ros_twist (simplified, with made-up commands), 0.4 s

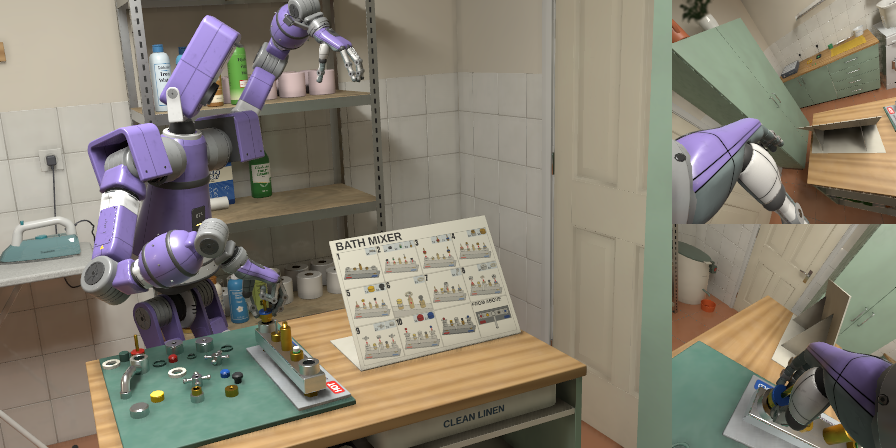R 424 -201 120, 0 1 -100, 61 79 1, 25, tips 15 27 124, 24 67 125, 6 66 125, -10 43 55. L 348 279 616, 0 0 -100, -100 0 0, 96, tips 15 12 123, 21 -106 124, 4 -106 125, -13 -107 122. Base. Camera 1454 -1400 704, -55 80 -24, 83 55 -7

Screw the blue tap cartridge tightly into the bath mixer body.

right_twist: {linear: {x: 0.001, y: -0.001, z: -0.018}, angular: {x: -0.02, y: 0.02, z: 0.00}}
right_gripper: {position: 0.010}
right_thumb: {thumb_x: 0.000, thumb_y: 0.000, thumb_z: 0.000}
right_index: {index_x: 0.000, index_y: 0.000, index_z: 0.000}
right_middle: {middle_x: 0.000, middle_y: 0.000, middle_z: 0.000}
right_ring: {ring_x: 0.000, ring_y: 0.000, ring_z: 0.000}
left_twist: {linear: {x: 0.000, y: 0.000, z: 0.000}, angular: {x: 0.00, y: 0.00, z: 0.00}}
left_gripper: {position: 0.096}
left_thumb: {thumb_x: 0.000, thumb_y: 0.000, thumb_z: 0.000}
left_index: {index_x: 0.000, index_y: 0.000, index_z: 0.000}
left_middle: {middle_x: 0.000, middle_y: 0.000, middle_z: 0.000}
left_ring: {ring_x: 0.000, ring_y: 0.000, ring_z: 0.000}
cmd_vel: {linear: {x: 0.000, y: 0.000}, angular: {z: 0.000}}
